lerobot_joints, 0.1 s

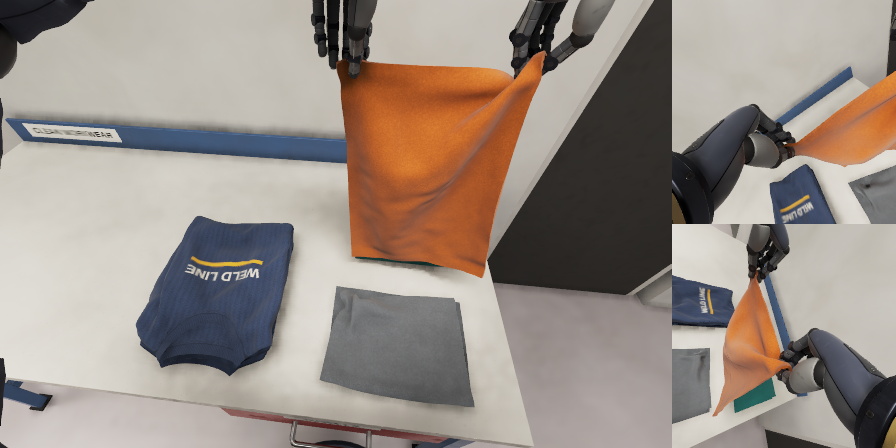R joints 104 49 -68 88 104 -83 -6, 554 -201 1318, 3 3 -100, 63 77 5, 0, tips 15 44 122, 21 58 125, 4 56 123, -13 53 122, -28 55 109. L joints 116 21 -82 91 77 -93 68, 557 26 1319, 5 0 -100, -100 2 -5, 0, tips 16 -37 126, 25 -52 126, 5 -51 126, -13 -47 122, -27 -49 109. Torso joints 774. Base. Head 6 49. Camera 129 8 1483, 66 7 -75, 10 -100 0
{"right_j1.pos": 104.1, "right_j2.pos": 49.0, "right_j3.pos": -68.0, "right_j4.pos": 88.0, "right_j5.pos": 104.0, "right_j6.pos": -83.2, "right_j7.pos": -6.1, "right_grip.pos": 0, "right_thumb_x.pos": 15.5, "right_thumb_y.pos": 44.1, "right_thumb_z.pos": 121.9, "right_index_x.pos": 20.9, "right_index_y.pos": 58.0, "right_index_z.pos": 125.3, "right_middle_x.pos": 3.7, "right_middle_y.pos": 56.0, "right_middle_z.pos": 123.4, "right_ring_x.pos": -12.6, "right_ring_y.pos": 52.8, "right_ring_z.pos": 121.6, "right_little_x.pos": -27.5, "right_little_y.pos": 54.7, "right_little_z.pos": 109.4, "left_j1.pos": 116.2, "left_j2.pos": 21.0, "left_j3.pos": -82.0, "left_j4.pos": 91.2, "left_j5.pos": 77.5, "left_j6.pos": -92.6, "left_j7.pos": 68.2, "left_grip.pos": 0, "left_thumb_x.pos": 16.0, "left_thumb_y.pos": -36.9, "left_thumb_z.pos": 125.6, "left_index_x.pos": 24.8, "left_index_y.pos": -51.8, "left_index_z.pos": 126.2, "left_middle_x.pos": 4.7, "left_middle_y.pos": -50.5, "left_middle_z.pos": 125.7, "left_ring_x.pos": -12.6, "left_ring_y.pos": -47.0, "left_ring_z.pos": 121.8, "left_little_x.pos": -27.1, "left_little_y.pos": -48.8, "left_little_z.pos": 109.5, "t1.pos": 774.1, "forward.pos": 0.0, "left.pos": 0.0, "turn_left.pos": 0.0, "pan.pos": 5.7, "tilt.pos": 48.7}

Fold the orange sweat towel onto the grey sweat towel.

{"right_j1.pos": 103.9, "right_j2.pos": 46.8, "right_j3.pos": -68.1, "right_j4.pos": 84.0, "right_j5.pos": 103.2, "right_j6.pos": -83.3, "right_j7.pos": -8.1, "right_grip.pos": 0, "right_thumb_x.pos": 17.8, "right_thumb_y.pos": 59.9, "right_thumb_z.pos": 114.8, "right_index_x.pos": 20.1, "right_index_y.pos": 45.0, "right_index_z.pos": 120.2, "right_middle_x.pos": 4.3, "right_middle_y.pos": 52.7, "right_middle_z.pos": 122.3, "right_ring_x.pos": -12.6, "right_ring_y.pos": 52.7, "right_ring_z.pos": 121.6, "right_little_x.pos": -27.5, "right_little_y.pos": 54.7, "right_little_z.pos": 109.4, "left_j1.pos": 115.4, "left_j2.pos": 20.2, "left_j3.pos": -82.3, "left_j4.pos": 87.9, "left_j5.pos": 76.5, "left_j6.pos": -91.5, "left_j7.pos": 65.9, "left_grip.pos": 0, "left_thumb_x.pos": 18.2, "left_thumb_y.pos": -67.7, "left_thumb_z.pos": 112.0, "left_index_x.pos": 18.8, "left_index_y.pos": -33.8, "left_index_z.pos": 118.1, "left_middle_x.pos": 4.6, "left_middle_y.pos": -42.6, "left_middle_z.pos": 120.8, "left_ring_x.pos": -12.5, "left_ring_y.pos": -47.4, "left_ring_z.pos": 121.8, "left_little_x.pos": -27.0, "left_little_y.pos": -48.8, "left_little_z.pos": 109.5, "t1.pos": 774.1, "forward.pos": -15.0, "left.pos": 0.0, "turn_left.pos": 0.0, "pan.pos": 5.6, "tilt.pos": 48.7}
